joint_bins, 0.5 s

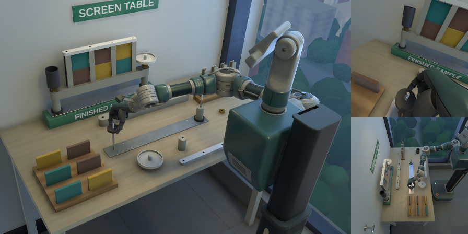R joints 79 0 -91 78 -137 63 -85, 585 253 127, 0 37 -93, 100 1 1, 28, tips 15 15 124, 15 72 125, 6 44 63, -11 43 57, -22 42 52. Torso joints 638. Base. Camera -534 797 1073, 65 -49 -58, -56 -83 7

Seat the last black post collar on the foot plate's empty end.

114 125 118 118 113 114 134 35 128 133 127 129 123 127 128 129 128 128 128 128 128 128 128 128 128 128 128
